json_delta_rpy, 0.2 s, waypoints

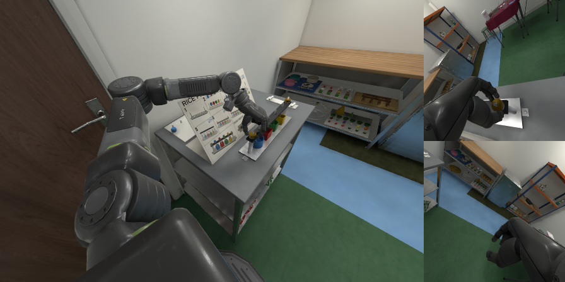R 474 -370 323, 0 0 -100, 100 0 0, 12, tips 14 28 125, 15 66 126, 6 43 74, -10 41 66, -22 39 60. L 477 306 129, 0 0 -100, -58 82 0, 28, tips 16 -25 125, 24 -68 125, 6 -68 125, -10 -42 57, -22 -42 51. Base. Head 50 41. Camera 97 65 519, 42 58 -70, 76 -64 -8

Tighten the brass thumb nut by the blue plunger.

{"right": {"position": {"x": 0.2, "y": -0.1, "z": -0.1}, "thumb": {"thumb_x": 0.1, "thumb_y": -0.1, "thumb_z": 0.0}, "index": {"index_x": -0.2, "index_y": -0.2, "index_z": -0.1}, "middle": {"middle_x": -0.1, "middle_y": 0.0, "middle_z": -0.2}, "ring": {"ring_x": 0.0, "ring_y": 0.1, "ring_z": 0.0}, "little": {"little_x": 0.5, "little_y": -0.2, "little_z": -0.7}}, "left": {"position": {"x": -0.1, "y": 0.4, "z": 0.0}, "rotation": {"roll": -0.1, "pitch": -0.1, "yaw": 18.0}, "grip": 0.35, "thumb": {"thumb_x": 0.0, "thumb_y": 2.9, "thumb_z": -1.0}, "index": {"index_x": 0.0, "index_y": -2.8, "index_z": 0.0}, "middle": {"middle_x": 0.0, "middle_y": -2.8, "middle_z": 0.0}, "ring": {"ring_x": -0.1, "ring_y": 0.0, "ring_z": 0.2}, "little": {"little_x": 0.3, "little_y": 0.0, "little_z": -0.1}}, "base": {"forward": 0.2, "left": -0.2, "turn_left": 0.0}, "head": {"pan": -0.1, "tilt": 0.0}}
